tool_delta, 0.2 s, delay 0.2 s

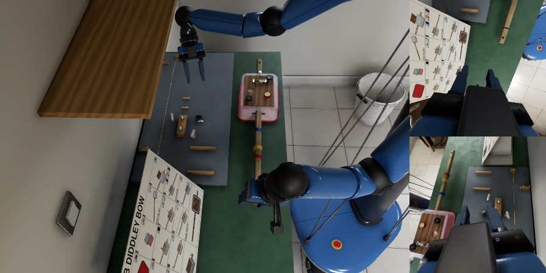R -102 916 945, 12 71 -70, -99 0 -16, 43. L 59 876 427, -32 92 25, 94 34 -5, 44. Base. Camera 1142, -6 80 59, 100 8 0

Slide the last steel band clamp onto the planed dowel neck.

R499498498500500500500 L503501499500500500500 B511509500
